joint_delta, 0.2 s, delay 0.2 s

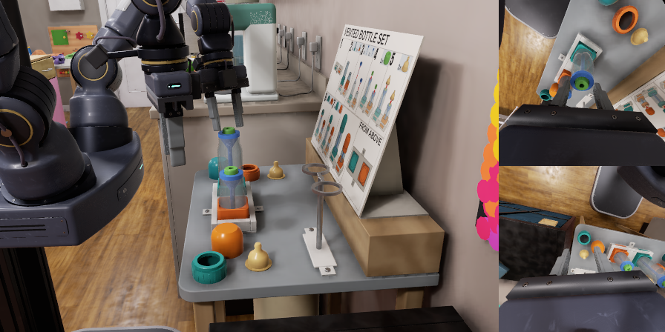R joints -11 -1 -15 121 -23 61 -13, 326 -283 233, 0 0 -100, -34 94 0, 46. L joints 10 34 48 115 -48 50 6, 392 27 189, 12 -21 -97, 87 50 0, 45. Torso joints 539. Base. Camera 440 -873 432, 0 93 -36, 100 -1 -3

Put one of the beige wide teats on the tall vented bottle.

R500501500500500500500500 L537480507447544561443504 B500500500
